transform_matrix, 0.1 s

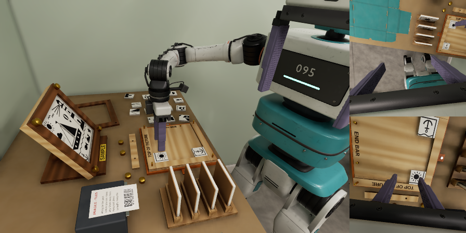R 439 -248 920, 3 8 -100, 29 95 8, 59. L 358 105 1237, 0 0 -100, 0 -100 0, 128. Base. Camera 708 259 1391, -46 -71 -53, -85 52 5
right matrix: -0.957 0.288 0.031 0.439 0.290 0.954 0.076 -0.248 -0.008 0.081 -0.997 0.920; gripper: 0.059
left matrix: 1.000 0.001 0.000 0.358 0.001 -1.000 -0.002 0.105 0.000 0.002 -1.000 1.237; gripper: 0.128
base: 0.000 0.000 0.000

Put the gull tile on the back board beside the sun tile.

right matrix: -0.960 0.280 0.020 0.423 0.281 0.958 0.059 -0.292 -0.003 0.063 -0.998 0.921
left matrix: 1.000 0.001 0.001 0.358 0.001 -1.000 -0.001 0.105 0.001 0.001 -1.000 1.237
